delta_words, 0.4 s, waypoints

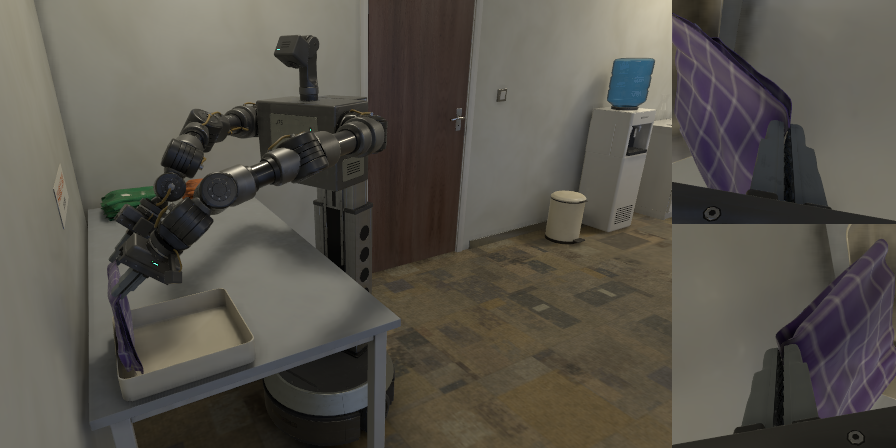R -528 443 960, -54 68 -49, 66 71 25, 3. L -449 444 805, -73 67 -9, -59 -70 -41, 3. Base. Camera 1454, -1 36 93, 100 2 0

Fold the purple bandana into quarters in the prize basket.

R right 4 down 22 away 3 tipaway 0 open 2 L right 4 down 22 away 2 tipaway 0 open 2 B500500500
